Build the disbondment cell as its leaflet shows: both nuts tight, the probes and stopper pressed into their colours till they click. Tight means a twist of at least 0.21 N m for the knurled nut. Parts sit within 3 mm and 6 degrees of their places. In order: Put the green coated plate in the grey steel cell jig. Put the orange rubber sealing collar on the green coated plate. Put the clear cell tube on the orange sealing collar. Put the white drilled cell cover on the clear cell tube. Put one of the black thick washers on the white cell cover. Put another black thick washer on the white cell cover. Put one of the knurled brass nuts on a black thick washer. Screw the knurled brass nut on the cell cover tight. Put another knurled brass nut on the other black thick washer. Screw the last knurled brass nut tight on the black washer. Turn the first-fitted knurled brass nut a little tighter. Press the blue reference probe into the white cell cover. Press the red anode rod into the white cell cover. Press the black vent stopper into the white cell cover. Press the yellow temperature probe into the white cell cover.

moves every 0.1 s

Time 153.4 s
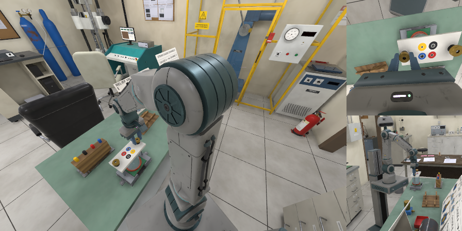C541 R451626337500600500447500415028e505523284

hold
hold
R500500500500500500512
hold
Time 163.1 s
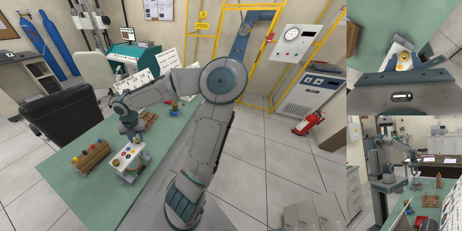C541 R451625337500600500597500524040e529533314

R500500500499447500500
R500500500499447500500
R499500499500447500500e512529536
R500501499500448500500
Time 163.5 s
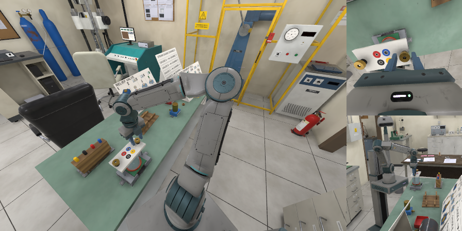C541 R451625337500600500551501586040e536545331

R500501500500448500500e507532533
R500500500500447500500
R499500500500447500500e501533530
R500500500500447499500
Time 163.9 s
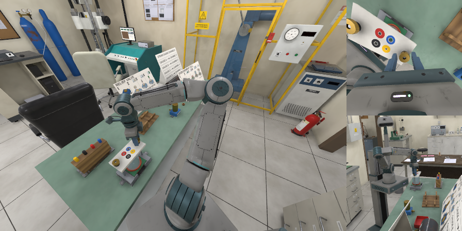C541 R451625337499600500485500599040e538559344

R499501499500447499500e497533527
R499500499500447500500
R500500500500447500500
R500500500500447500500e493532520
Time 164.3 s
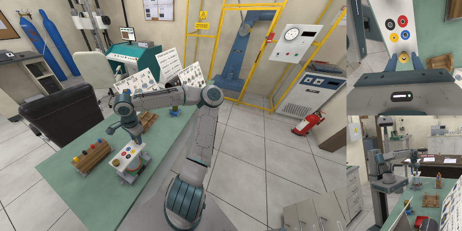C541 R451625337500600500414500551040e537572354

R500501499500447500500
R500501500500447500500e494520511
R500500500500459500500e497506504
R500499499500480500500
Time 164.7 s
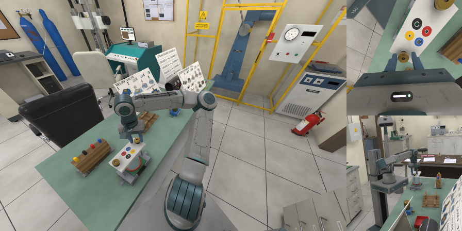C541 R451625337500600500401500487040e535581360

R500500500
hold
hold
R500500500500500500460
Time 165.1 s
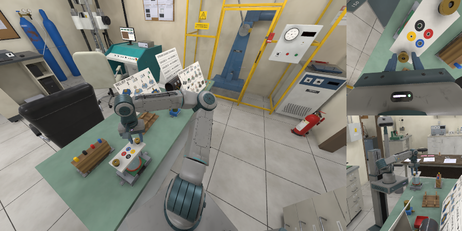C541 R451626337500600500403500477040e535581360

hold
hold
hold
R498500499500512500500
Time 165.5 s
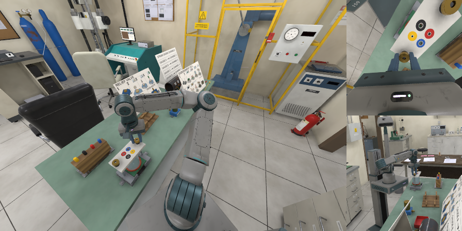C541 R451626337500600500402500479028e535581360

R498500499500532500500
R498500499500546500500
R499500499500551500500e506470481
R499500500500553500500
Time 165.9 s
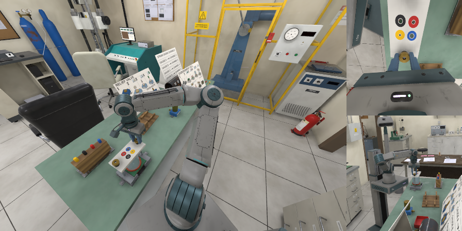C541 R451626337500600500410500543028e537571353

R499499500501553500500e503469477
R499499500501552500500
R499499499500551500500
R500499499500552500500
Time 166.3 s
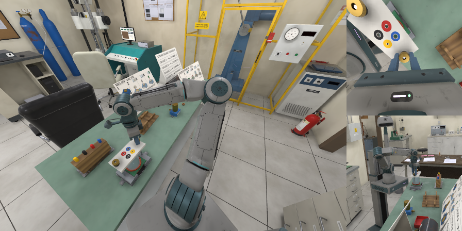C541 R451625337500600500465500594028e538557343

R500499499501552500500e497469471
R500499499501552500500
R500499499500551500500
R500499499500551500500
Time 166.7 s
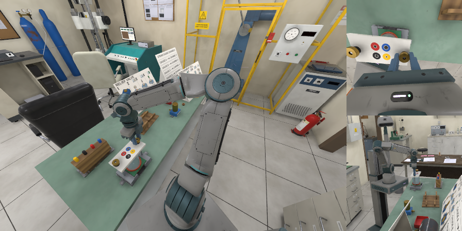C541 R451626337500600500540500592028e535544330

R501498499501552500500
R501498499501552500500e485474464
R501498499500551500500
R501498499500545500500
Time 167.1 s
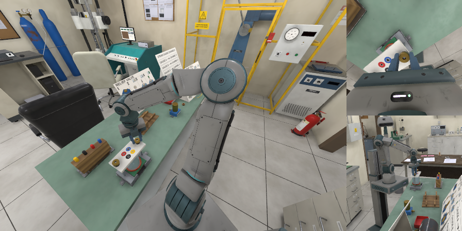C541 R451626337499600500592501540028e529534315

R501498499500534500500
R501498499500526500500
R500498499500523500500
R500498499500522500500
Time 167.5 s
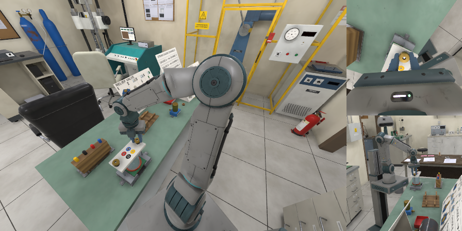C541 R451626337500600500600500501028e523528305

R500497499500522500500
R500497499500520500500
R500497499500514500500e495497492
R500497499500509500500
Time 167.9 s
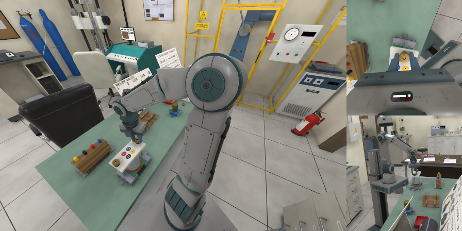C541 R451626337500600500597500476028e519526300

R500497499500507500500
R500497499500507500500
R500497499500507500500
R500497499500511500500
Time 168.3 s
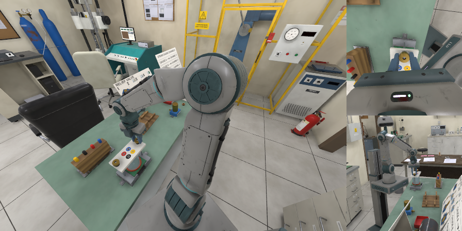C541 R451626337500600500594500466028e517525297

R500497499500517500500
R500497499500521500500
R500497499500523500500
R501497500500519500500
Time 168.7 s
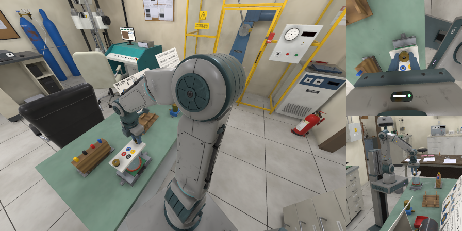C541 R451626337500600500579500439027e513524291

R501497500500513500500
R501497500500509500500
R501497500500508500500
R501497500500508500500
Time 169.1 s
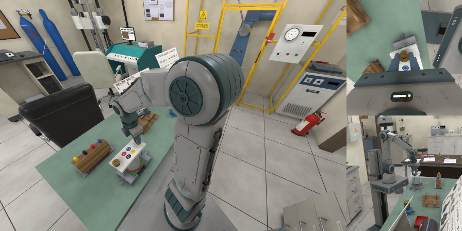C541 R451626337500600500570500429026e510523289

R501497500500508500500
R501497500500508500500
R501497500500508500500
R501497500500507500500
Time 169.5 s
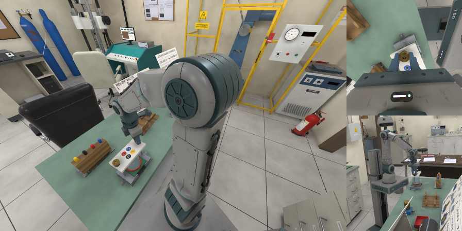C541 R451626337500600500562500421026e509523287

R501497500500507500500
R501497500500508500500
R501497500500509500500
R501497500500508500500
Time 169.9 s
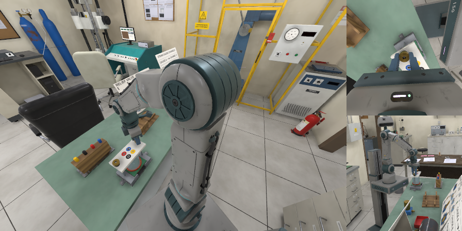C541 R451626337500600500554500416026e508523286

R501500499500500500500
hold
hold
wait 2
R501500500500500500500
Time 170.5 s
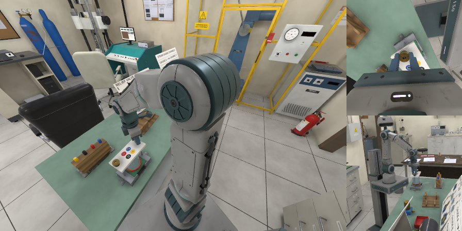C541 R451626337500600500553500415026e507523286

R501500500500504500500
R501500500500509500500
R501500499500508500500
R501500499500504500500
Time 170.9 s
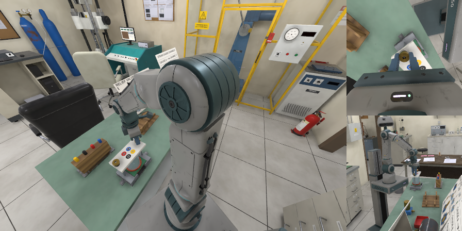C541 R451626337500600500547500411026e507523286

hold
hold
R500500499500500500500
hold
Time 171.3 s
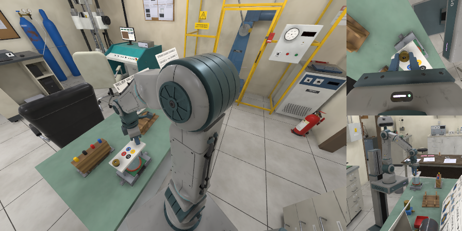C541 R450626337500600500545500411026e507523286

hold
hold
R500500500
hold
hold
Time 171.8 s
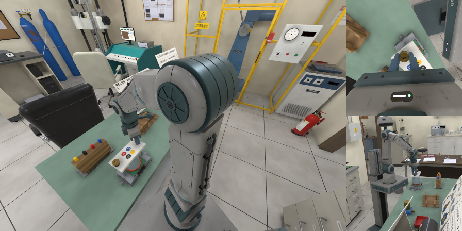C541 R451626337500600500545500411026e506523285

hold
R500500500500500500514
hold
hold
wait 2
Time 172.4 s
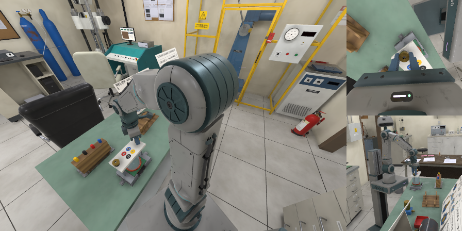C541 R450626337500600500545500411035e506523285

hold
hold
hold
R500498500
R500489499
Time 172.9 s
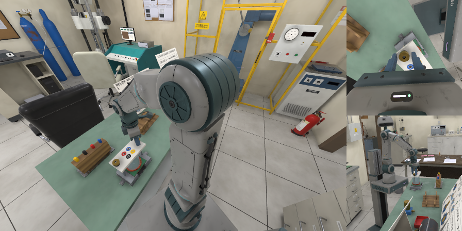C541 R451626337500600500545500411040e507523286

R501480499
R501480499500498500500
R498484496500495500500
R494487492500493500500
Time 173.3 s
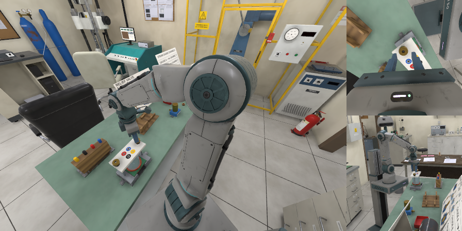C541 R450618336500600500549501413040e517524291

R493489487500492500500
R489491478500488499500
R483493470500485499500
R481497466499483500500
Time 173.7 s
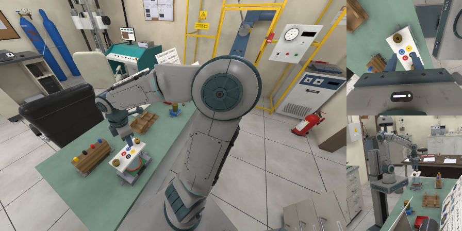C541 R444614326500600501565500424040e521525293

R481501466499483500500
R481505466500483500500
R482507467500484500500
R486510474499487500500
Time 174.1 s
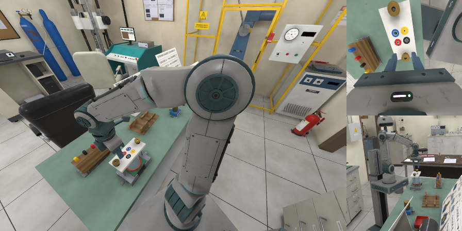C541 R438616313500600501580500440040e517524293

R490512483499489500500
R494514490500491500500
R497515494500493500500e488498490
R499518498e487498487
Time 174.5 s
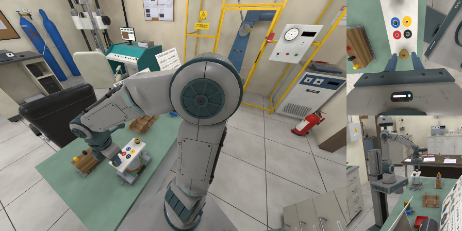C541 R435622308501600500587500452040e511523289

R500518499500494501500e486498488
R500512500500476500500e493499496
R500504501500458500500e499500504
R500500500500449500500e504502510
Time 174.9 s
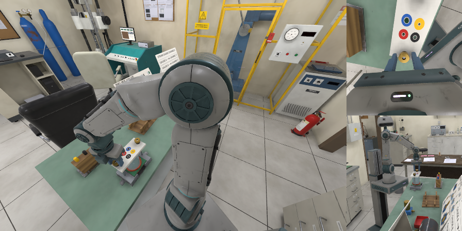C541 R434627307500600500599500483040e507523287

R500499500500447500500
R500500500500447500500
R500500500499447499500
R501501500500447499500
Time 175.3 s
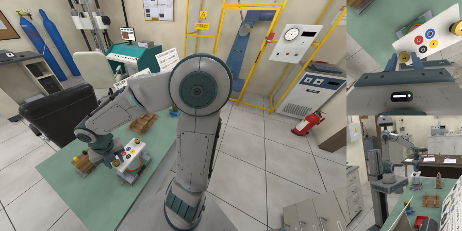C541 R434627307500600500576500565040e510525296

R500501500500452500500
R500500500500471500500
R500499500500490500500
hold
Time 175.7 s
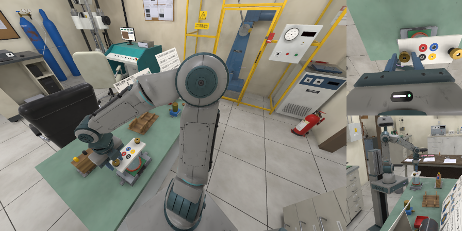C541 R435627307500600500548500588040e513527306

R500500500
R500500501500500500460
hold
R500500500
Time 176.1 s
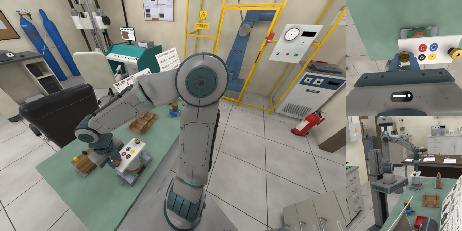C541 R434627308500600500548500588026e513528306

hold
R500500500500502500500
R500500500500506500500
R500500500500511500500
R500500500500516500500
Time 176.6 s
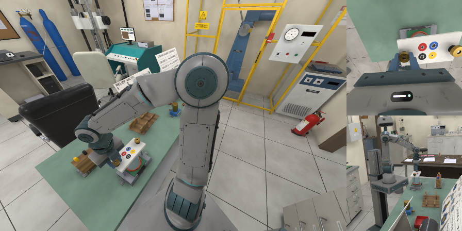C541 R434627308500600500554500584026e512527304

R500500500500520500500
R500500500500516500500
R500500500500511500500
R500500500500509500500
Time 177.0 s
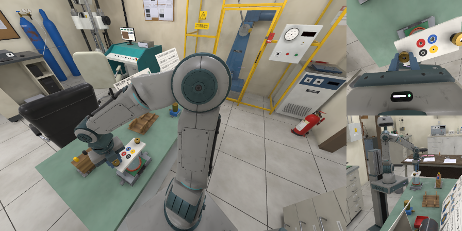C541 R434627307500600500571500570026e511525299

R500500500500509500500
R500500500500508500500
R500500500500508500500
R500500500500508500500
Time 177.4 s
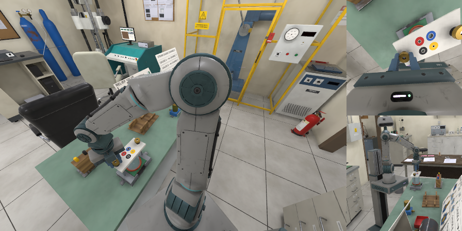C541 R434627307500600500579500561026e510525297

R500500500500508500500
R500500500500509500500
R500500500500509500500
R500500500500508500500
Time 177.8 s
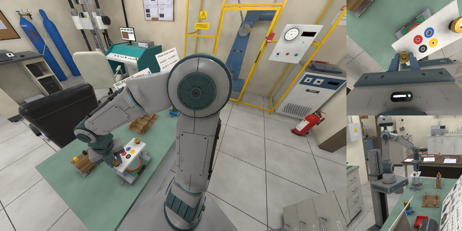C541 R434627307500600500585500552026e509524295

R500500500500508500500
R500500500500509500500
R500500500500509500500
R500500500500508500500
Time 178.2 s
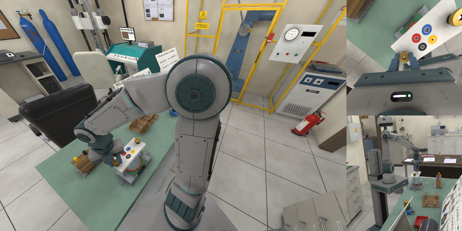C541 R434627307500600500591500542026e509524293

R500500500500508500500
R500500500500500500500
hold
hold
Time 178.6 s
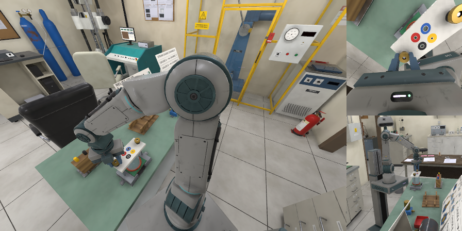C541 R434627307500600500592500539026e509524292

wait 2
R500500500500500500500
R500500500500505500500
R500500500500510500500
R500500500500509500500
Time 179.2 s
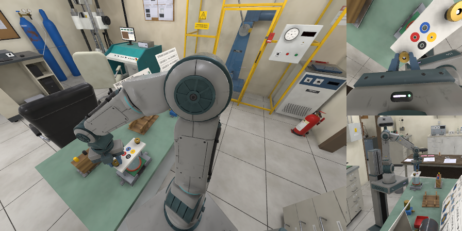C541 R434627307500600500594500534026e509524292

hold
hold
R500500500500501500514
hold
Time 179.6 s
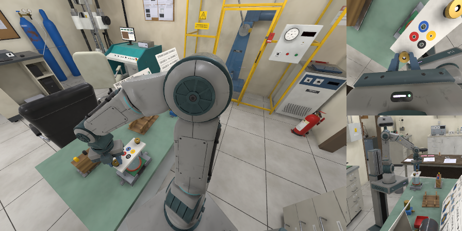C541 R434627307500600500595500531027e508524291

hold
hold
R500498500
R500490500
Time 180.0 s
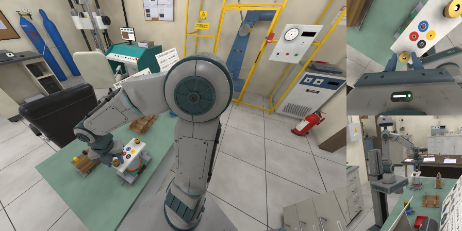C541 R434626307500600500595500531040e509524292

R500482500
R499482502500501500500
R498487503
R494491505500501500500
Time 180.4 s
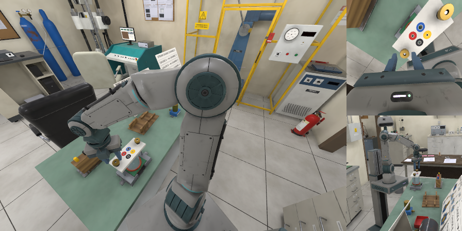C541 R434620308500600500595500530040e513525295

R491492508500501500500
R489495510500501500500
R487498511500501500500e476496474
R488497512500501500500e467496455
